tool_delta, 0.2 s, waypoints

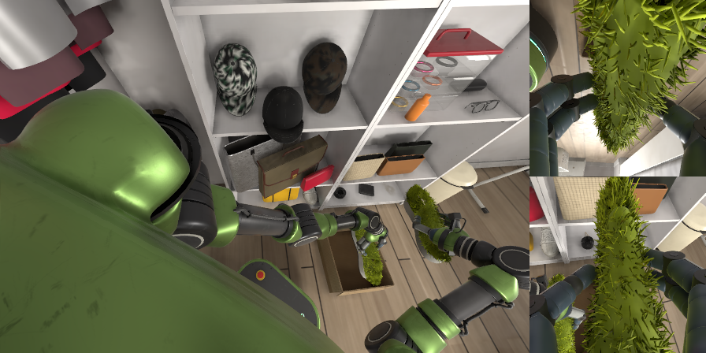R 569 638 236, 25 61 75, 96 -28 -9, 44, tips 0 -29 145, 12 30 146, -12 34 146. L 475 911 189, 8 92 -38, 99 -2 16, 43, tips 0 33 145, 12 -30 146, -12 -26 146. Camera 1388, 0 84 54, 100 0 0

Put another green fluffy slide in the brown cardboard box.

R479492517500501500485t500523492i500479494m500484497 L511500526500500500485t500478494i500516495m500524492
